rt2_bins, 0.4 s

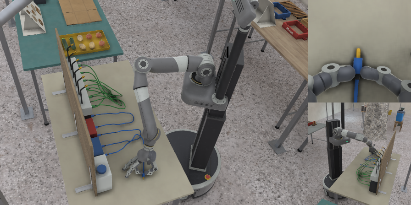R 307 561 807, 4 46 -89, 98 17 13, 7, tips 0 -19 157, 30 96 176, 0 11 160, -30 112 167. Base. Camera 231 1498 2454, 5 -68 -73, -98 -17 9

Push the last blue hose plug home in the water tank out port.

0 128 128 130 128 128 128 255 128 129 128 128 127 129 128 128 128 128 128 128 128 128 128
